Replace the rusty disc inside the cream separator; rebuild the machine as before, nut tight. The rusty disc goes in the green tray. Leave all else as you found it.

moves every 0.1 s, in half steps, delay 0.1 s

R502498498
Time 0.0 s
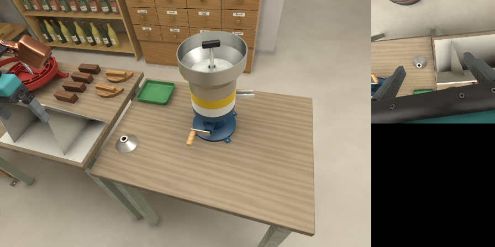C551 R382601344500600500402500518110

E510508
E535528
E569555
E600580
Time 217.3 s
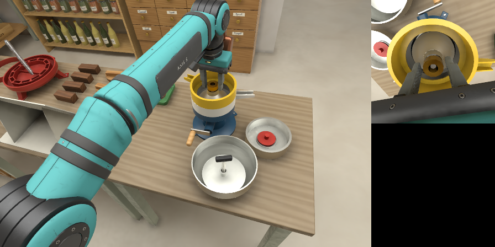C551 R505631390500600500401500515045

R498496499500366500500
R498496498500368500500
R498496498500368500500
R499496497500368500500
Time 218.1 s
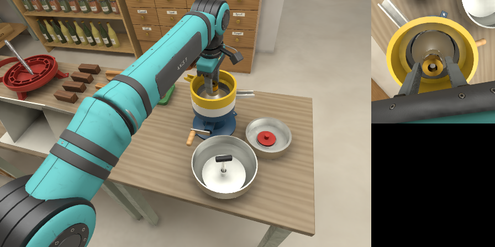C551 R505631390500600500483500401045

R498496499500372500500
R498496498500388500500
R498496498498410500500
R497496497498444499500
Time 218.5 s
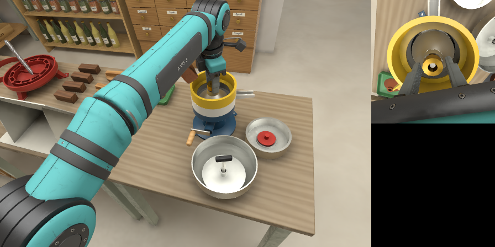C551 R505631390500600500540500408045

hold
R496496498500492500500
hold
hold
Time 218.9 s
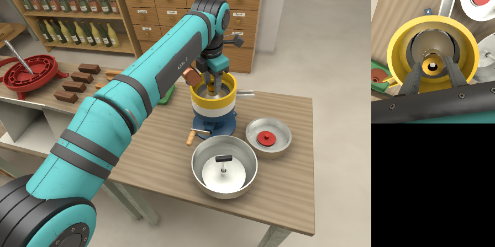C551 R504630390500600500551500414045

R498498499501500498460
R498498499501500498460
R498498499500500500466
hold
hold
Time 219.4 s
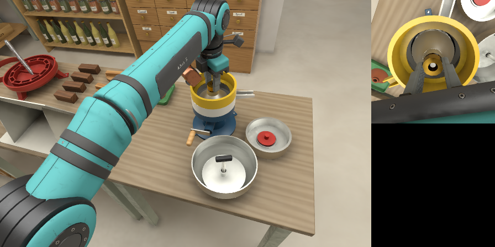C551 R505631390500600500551500414033

R499498497500516500500
R499498497500540500500
R499498497500572500500
R499498497500602500500
R499498497500622500500
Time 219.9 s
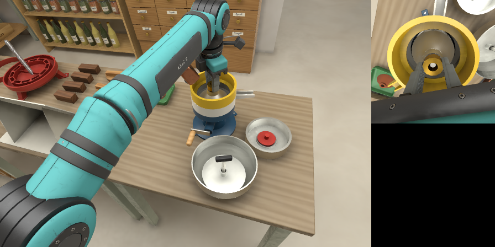C551 R504631390500600500527500404033

R498498498500630500500
R498498496500634500500
R497498496500634500500
R499498496500634500500
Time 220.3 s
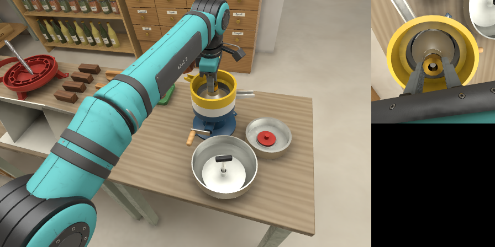C551 R505631390500600500454500411033

R498498497500634500500
R499498496500634500500
R499498494500634500500
R498498495500634500500
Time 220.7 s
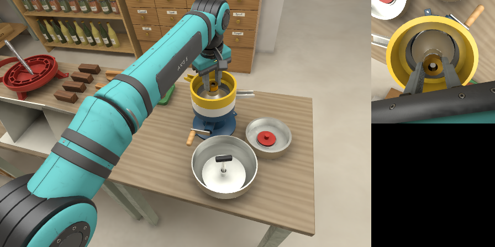C551 R505631390500600500402500478033

R497498495500634500500
R496498494500634500500
R497498494500634500500
R496498495500634500500
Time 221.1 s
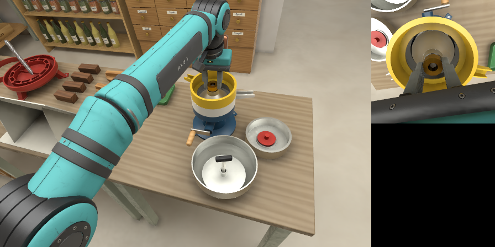C551 R505631390500600500410500544033

R497498495500634500500
R496496496500634500500
R496496495500634500500
R495496496500634500500
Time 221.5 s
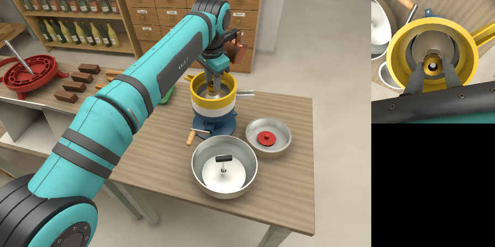C551 R505631390500600500467500594033

R495496497500634500500
R494496496500634500500
R495496497500634500500
R495496498500634500500
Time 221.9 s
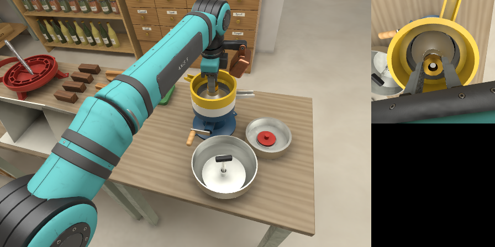C551 R505631390500600500542500591033

R495496499500634500500
R496496498500634500500
R496496499500634500500
R496496498500624500500
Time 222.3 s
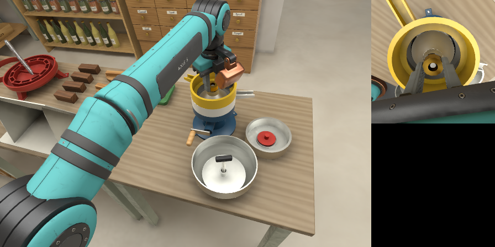C551 R505631390500600500597500525033

R496496499500606500500
R496496498500574500500
R496496498500540500500
hold
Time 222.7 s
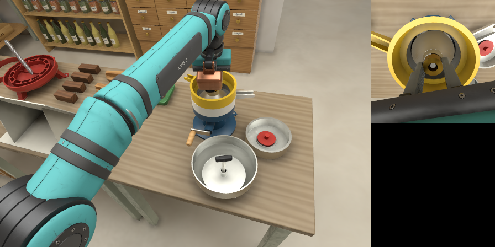C551 R505631390500600500597500476033

hold
hold
R498496499500500500512
hold
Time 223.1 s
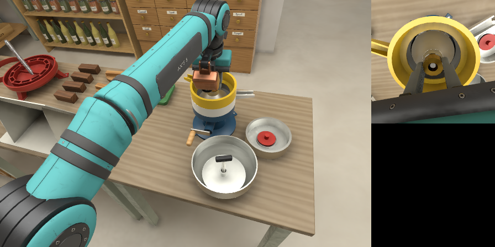C551 R505631390500600500597500475036

hold
hold
hold
R498498499500484500500
R498498499500460500500
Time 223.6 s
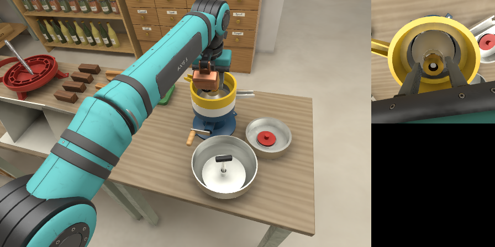C551 R505631390500600500597500475045

R498498499500428500500
R498496498500398500500
R498496498500380500500
R498496498500370500500
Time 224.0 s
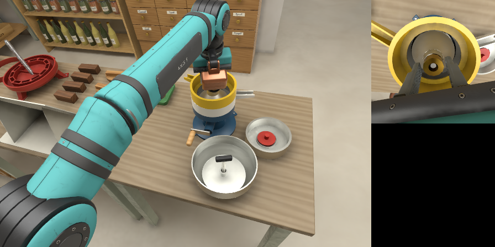C551 R505631390500600500598500518045

R498498499501368498500
R496498498501368498500
R497496498501368498500
R497496497500368500500
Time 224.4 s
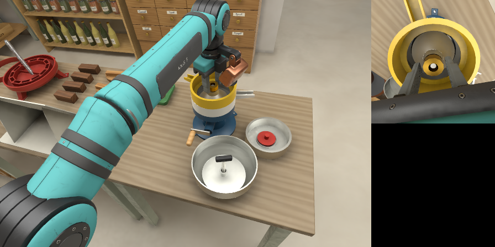C551 R505631390500600500558500581045

R499496498500366500500
R497498499500366500500
R498496498500366500500
R498496498500368500500
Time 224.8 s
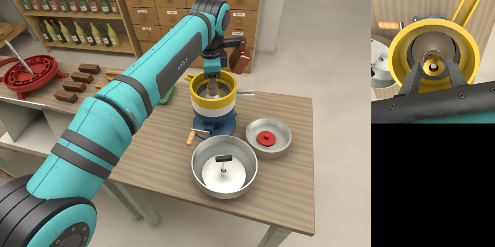C551 R505631390500600500475500597045

R499496498500368500500
R498498499500368500500
R497498498500368500500
R496496498500368500500
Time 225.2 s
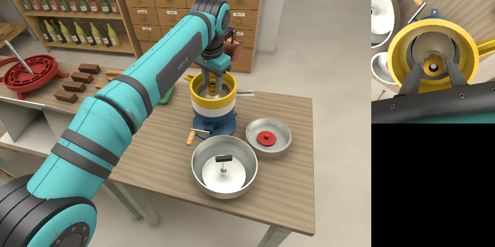C551 R505631390500600500414500552045

R497496499500366500500
R497496499502366499500
R500498498500366500500
R498498498500368500500
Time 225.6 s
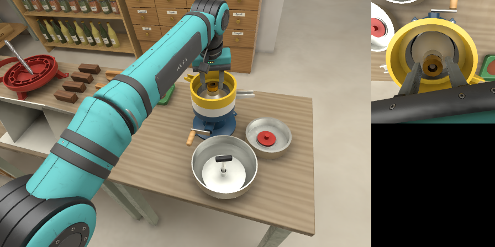C551 R505631390500600500401500486045

R499496498500368500500
R498496499500368500500
R498496499500368500500
R499498499500368500500
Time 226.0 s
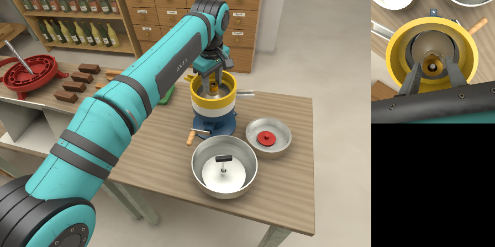C551 R505631390500600500439501421045

R497498499500368500500
R497496499500366500500
R498496498500378500500
R498496498498396500500
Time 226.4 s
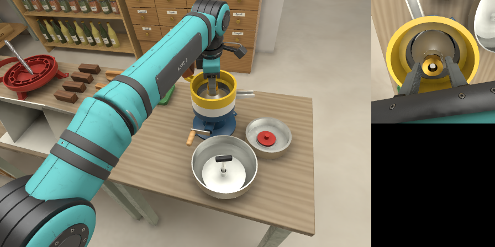C551 R505631390500600501512501401045

R498498498498428500500
R496498499500460500500
hold
hold
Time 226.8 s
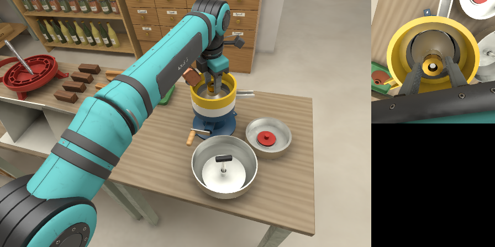C551 R505631390500600500550500414045

hold
R499496497498500499460
R499496497498500499460
R498496499500500500463
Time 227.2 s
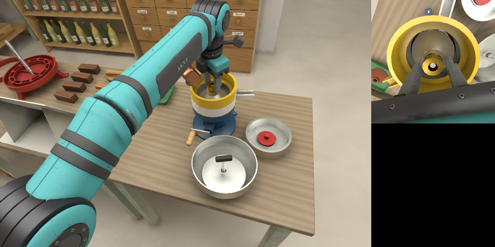C551 R504631390500600500551500414033

hold
hold
R498496499501516498500
R498496499501540498500
R499496497500572500500
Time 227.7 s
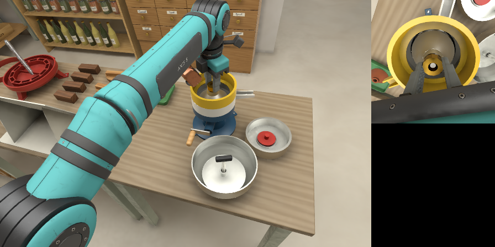C551 R504631390500600500547500412033

R499496497500602500500
R499498497500620500500
R498498498500630500500
R498498496500632500500
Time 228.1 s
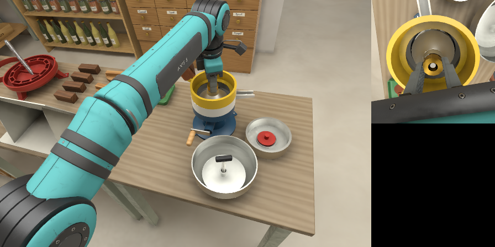C551 R504631390500600500491500400033

R499496496500634500500
R499496496500634500500
R498496497500634500500
R499496496500634500500
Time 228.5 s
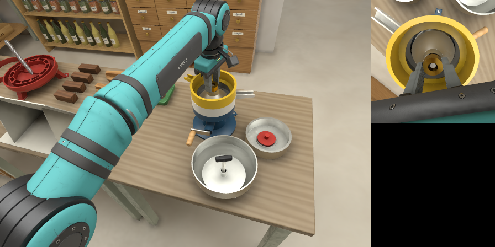C551 R505631390500600500418500443033

R498496496500634500500
R498496495500634500500
R497496495500634500500
R496496494500634500500
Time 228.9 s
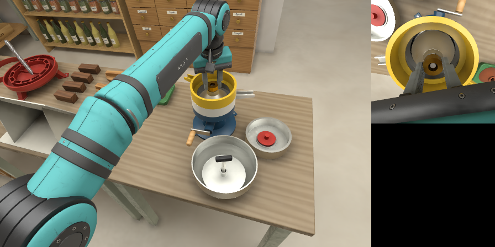C551 R505631390500600500400500507033

R497496494500634500500
R496496495500632500500
R496496493500632500500
R495496494500632500500
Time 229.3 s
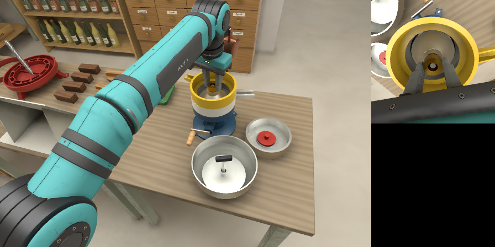C551 R505631390500600500434500575033

R496496495500634500500
R495496496500634500500
R495496497500634500500
R494496496500634500500
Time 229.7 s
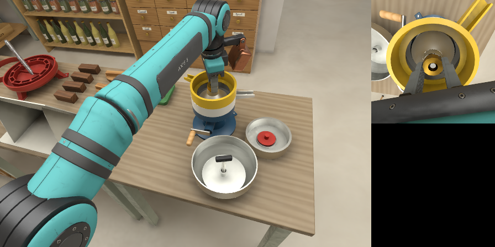C551 R505631390500600500505500600033

R495496497500634500500
R495496498500634500500
R495496499500634500500
R496496498501632501500
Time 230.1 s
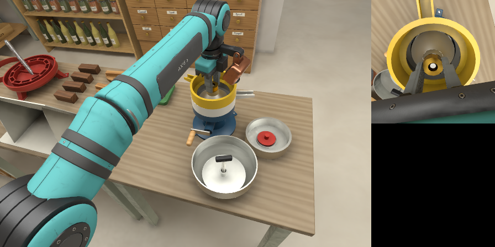C551 R505631390500600500574500567033

R496496499502632501500
R496496498502622501500
R496496499502604501500
R496496500502574500500
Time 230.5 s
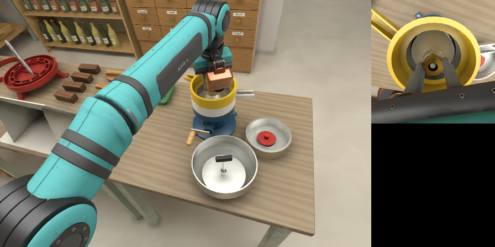C551 R505631390500600500600500499033

hold
R496496499502516500500
hold
hold
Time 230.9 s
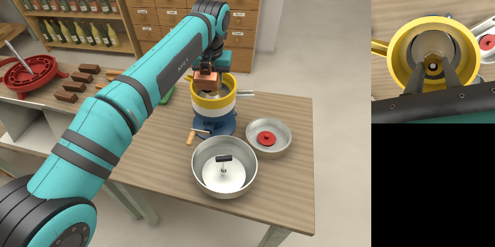C551 R505631390500600500597500475033

R498496499
R498496499502500499512
hold
hold
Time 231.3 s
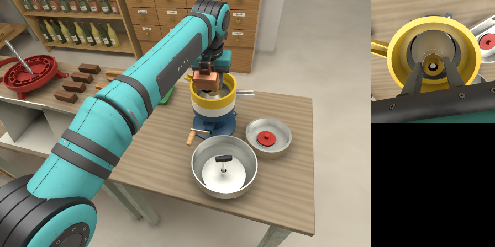C551 R505631390500600500597500474045

hold
R498498499500494500500
R498498499500472500500
R498498499500444500500
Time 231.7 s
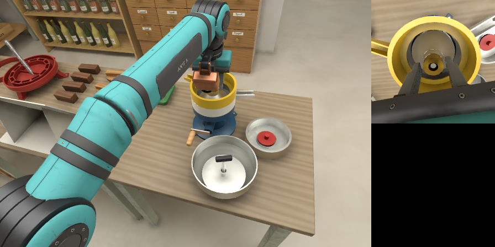C551 R505631390500600500598500479045

R498496498500412498500
R498496498500388498500
R498496498500374498500
R498496498500368500500
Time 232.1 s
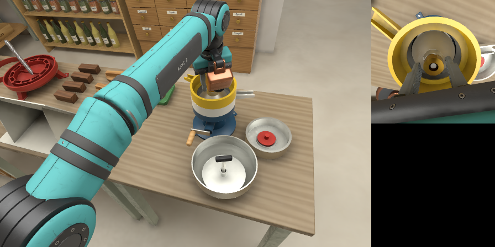C551 R505631390500600500593500536045

R498498499500368500500
R498498499500368500500
R497498500500368500500
R496496498500366500500
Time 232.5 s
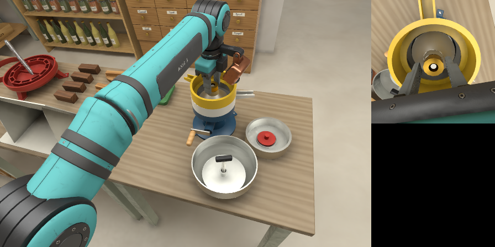C551 R505631390500600500542500591045

R497496497502366499500
R497496497502366500500
R498496498500368498500
R498496498500368498500
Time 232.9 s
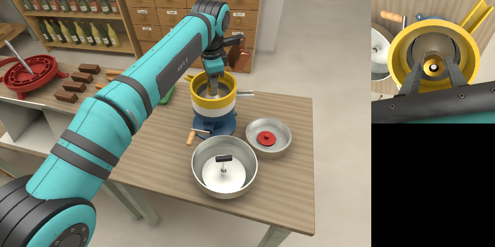C551 R505631390500600500457500590045

R498498499500368500500
R498498499500368500500
R499498499500368500500
R499496498500366500500
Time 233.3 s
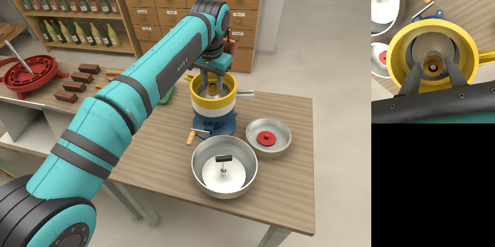C551 R505631390500600500410500543045

R498496496500366500500
R498496499500366500500
R498498498500368500500
R498496500500368500500
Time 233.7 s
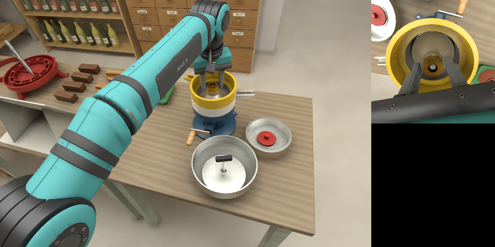C551 R505631390500600500406500467045

R498496499500368500500
R498496499500368500500
R497498497500368500500
R498498497500366500500
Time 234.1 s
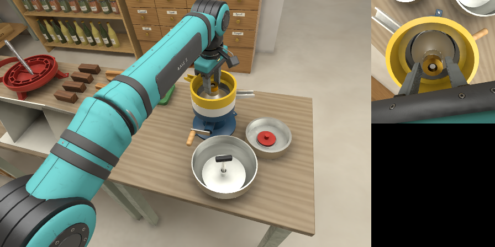C551 R505631390500600500464500407045

R497496499500366500500
R498496499500372500500
R498496498500388500500
R498498498500410500500
